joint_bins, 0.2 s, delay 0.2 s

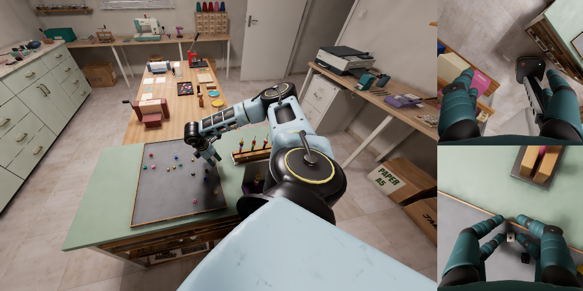R joints 85 71 -114 102 -112 81 58, 396 -438 34, -12 -35 -93, -94 33 0, 20, tips 19 -18 131, 19 18 131, -19 18 131, -19 -18 131. L joints 123 71 -96 109 -71 110 -49, 403 319 359, 0 0 -100, 0 -100 0, 112, tips 19 66 131, 19 -66 131, -19 -66 131, -19 66 131. Torso joints 737. Base. Head -54 46. Camera 100 -66 619, 40 -57 -72, -81 -58 0

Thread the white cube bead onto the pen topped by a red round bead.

128 128 128 128 128 128 128 10 128 131 128 128 126 128 128 126 128 128 130 128 128 128 128 128 128 128 128 255 128 128 128 128 128 128 128 128 128 128 128 128 128 128 128 128 128 128
